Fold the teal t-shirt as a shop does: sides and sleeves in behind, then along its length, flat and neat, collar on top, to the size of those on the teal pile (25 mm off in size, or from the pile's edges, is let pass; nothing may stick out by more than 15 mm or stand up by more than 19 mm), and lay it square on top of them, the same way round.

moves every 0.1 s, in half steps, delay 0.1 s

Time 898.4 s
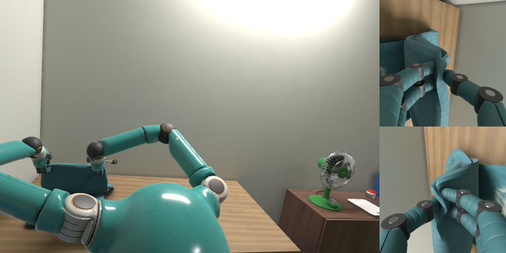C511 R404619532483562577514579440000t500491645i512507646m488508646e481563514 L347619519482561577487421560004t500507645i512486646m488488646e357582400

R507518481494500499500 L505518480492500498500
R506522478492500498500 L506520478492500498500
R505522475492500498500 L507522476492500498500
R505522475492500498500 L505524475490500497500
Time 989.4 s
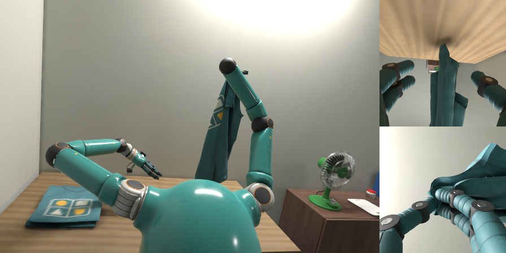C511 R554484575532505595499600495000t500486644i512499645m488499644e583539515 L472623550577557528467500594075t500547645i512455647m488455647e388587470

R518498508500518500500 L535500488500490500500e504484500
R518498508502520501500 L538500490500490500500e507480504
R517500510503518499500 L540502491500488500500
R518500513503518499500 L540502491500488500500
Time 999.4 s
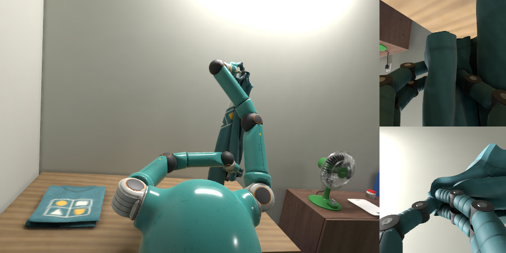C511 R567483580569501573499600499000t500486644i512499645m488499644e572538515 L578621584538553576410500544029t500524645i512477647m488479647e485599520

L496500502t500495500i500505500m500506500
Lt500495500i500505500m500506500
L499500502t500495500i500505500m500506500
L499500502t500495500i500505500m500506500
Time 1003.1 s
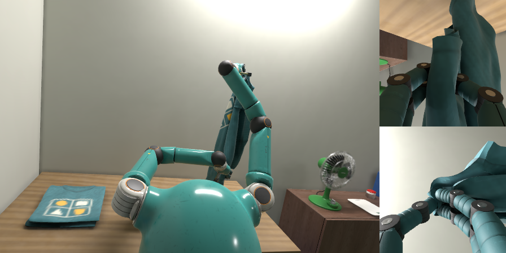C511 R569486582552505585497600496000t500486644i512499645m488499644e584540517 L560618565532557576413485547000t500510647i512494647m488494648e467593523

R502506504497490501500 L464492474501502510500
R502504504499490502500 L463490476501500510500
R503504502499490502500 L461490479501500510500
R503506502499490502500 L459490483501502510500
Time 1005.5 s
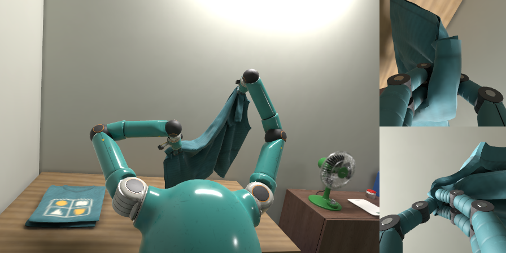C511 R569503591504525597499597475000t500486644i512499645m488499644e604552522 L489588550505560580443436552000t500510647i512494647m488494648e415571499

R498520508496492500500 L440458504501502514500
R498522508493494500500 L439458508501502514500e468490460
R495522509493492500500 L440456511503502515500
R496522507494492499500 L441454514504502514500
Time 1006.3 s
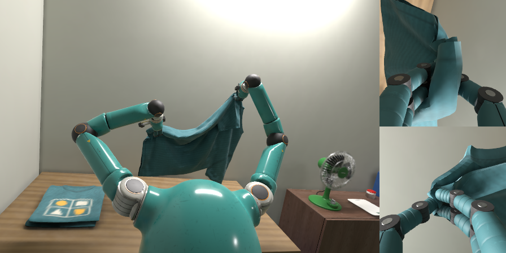C511 R567513594494533594503594467000t500486644i512499645m488499644e608557524 L463568555495558581460425552000t500510647i512494647m488494648e403568485

R497522505493492500500 L449458519504502514500
R494522506494494499500 L451460520504502514500
R494520506496494500500 L454462519502502513500
R495518504496494500500 L458466517503502511500
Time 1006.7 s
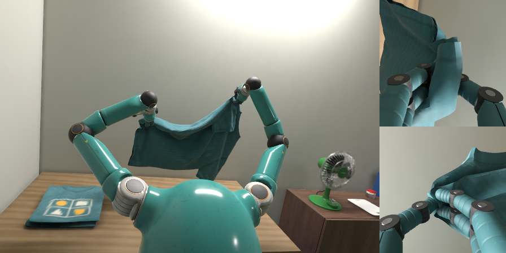C511 R566518596489537592505593463000t500486644i512499645m488499644e609559525 L451559560491556582469420551000t500510647i512494647m488494648e402568482

R497518505496494500500 L461468514503502511500
R497518505496496500500 L463470515503502511500
R495518504496498500500 L468474516503500511500
R495516504494498499500 L470476515502500508500
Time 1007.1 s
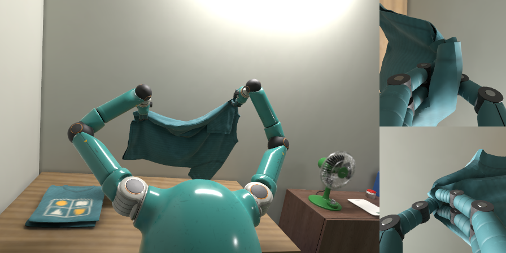C511 R565523597485541590507591460000t500486644i512499645m488499644e611562526 L442552564487554583477417550000t500510647i512494647m488494648e402567481

R496516502 L471476513502502508500
R496516502496498500500 L471476513502502508500
R496514502496496500500 L474478513502502508500e503490495
R496512502 L479480513502502508500
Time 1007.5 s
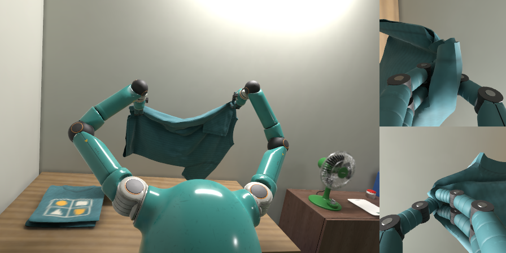C511 R564526598484544588508590457000t500486644i512499645m488499644e611563527 L436547567485552584483415550000t500510647i512494647m488494648e402565481

R496512502498498499500 L479482513502500508500
R496512502497498498500 L480484514501500505500
R496512502496498500500 L481486512501502505500
R496512502 L483486509501502505500
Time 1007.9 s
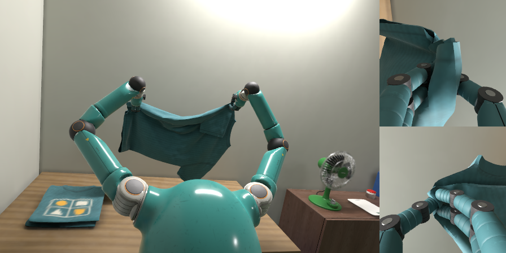C511 R563529598483546587509589455000t500486644i512499645m488499644e611564527 L431543570484551585488414549000t500510647i512494647m488494648e403565481

R497510501498498499500 L486488508501500505500
L492492505
R500500500
hold
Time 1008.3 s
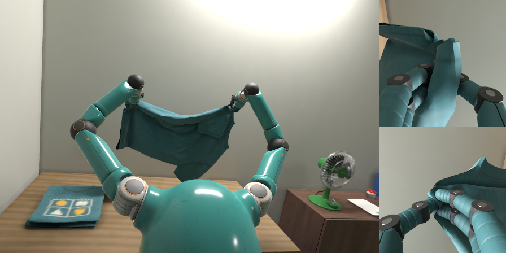C511 R563530599482547586510588454000t500486644i512499645m488499644e611564528 L429541571482550585490413549000t500510647i512494647m488494648e403564482

L500500500
R500500500
hold
hold
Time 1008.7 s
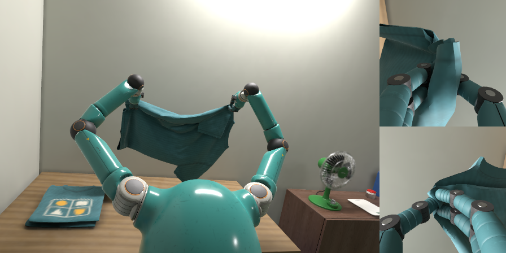C511 R562530599482547586510588454000t500486644i512499645m488499644e611564528 L429541571482550585490413549000t500510647i512494647m488494648e403564482

hold
hold
hold
hold
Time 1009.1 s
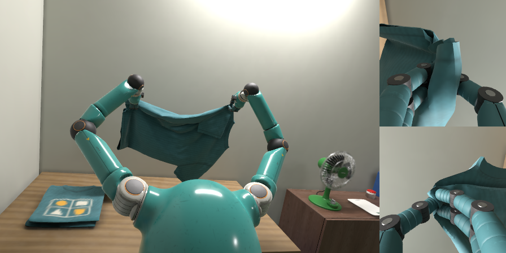C511 R562530599482547586510588454000t500486644i512499645m488499644e611564528 L429541571482550585490413549000t500510647i512494647m488494648e403564482

hold
hold
hold
hold
hold
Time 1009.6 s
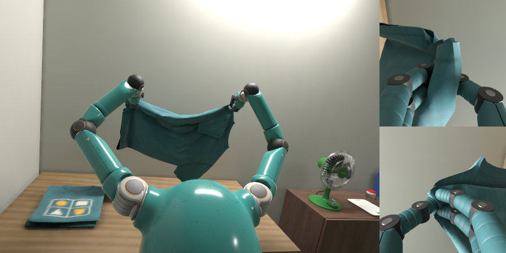C511 R562530599482547586510588454000t500486644i512499645m488499644e611564528 L429541571482550585490413549000t500510647i512494647m488494648e403564482

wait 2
R499500502 L499500502
R498500511 L497500510
R498500520 L493500519502502501500
R495502527 L493500528
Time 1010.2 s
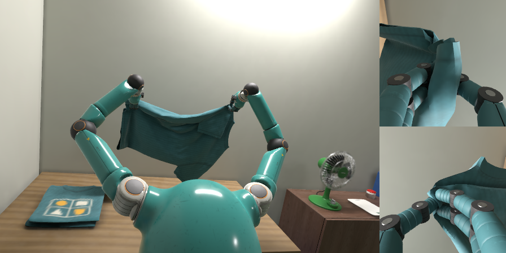C511 R562530600482547586510588454000t500486644i512499645m488499644e610564528 L429541572482550585490413549000t500510647i512494647m488494648e404564482

R493502531502502501500 L491500532502500501500
R494502534 L492502533503500502500
R495502536 L491502534504500500500
R494502538 L490502536504500500500
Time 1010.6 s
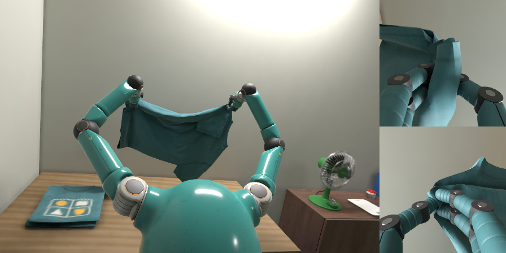C511 R561531606483547587509588454000t500486644i512499645m488499644e607564530 L427542578482549586491413548000t500510647i512494647m488494648e405565485

R492502537 L490504536
R493502535502500501500 L490504536502500501500
R494502534 L490504536503500502500
R496504535 L491504534
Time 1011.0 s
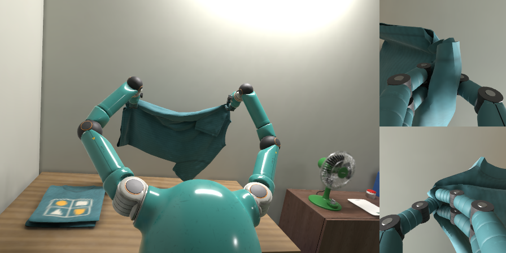C511 R560531614482546587509589455000t500486644i512499645m488499644e602564532 L425542587482547586491412546000t500510647i512495647m488494648e408566489

R494504534 L492504533503500499500
R495506532502500501500 L492504530503500499500
R495506527 L491506527
R496508526 L494508526502500501500
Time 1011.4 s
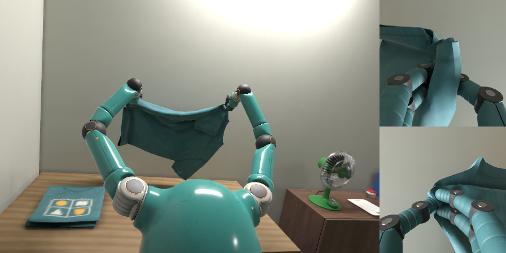C511 R559532622482546587509589455000t500486644i512499645m488499644e598564533 L423543594482546587491411545000t500510647i512495647m488494648e410566492

R496508526503500499500 L493510524
R496510523 L494510522503500499500
R497510521 L495510520
R498510520502500501500 L496510519502500501500
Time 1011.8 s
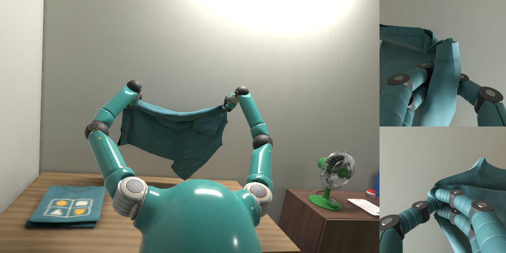C511 R558534628482545587509589456000t500486644i512499645m488499644e594565535 L422546600482545588491410544000t500510647i512495647m488494648e412568495

R497510517 L495510516
R497510512 L496510514
R497510512e501502498 L497510512
R500510512 L497508510
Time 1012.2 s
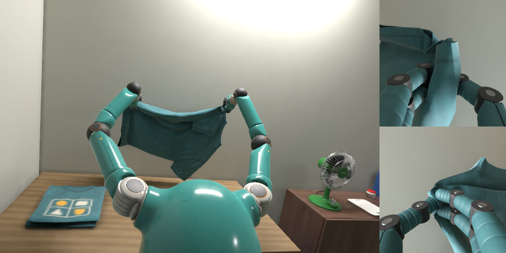C511 R557537631482544588509590456000t500486644i512499645m488499644e593566536 L421548603482544588492410543000t500510647i512495647m488494648e413569496

R500506507 L497506505
R499504502 L499504502
R500502500
hold
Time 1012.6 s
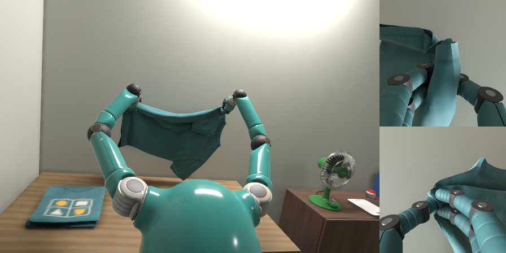C511 R557538633482544588509590457000t500486644i512499645m488499644e594566536 L421550605482544588492410543000t500510647i512495647m488494648e413570497

hold
hold
hold
hold
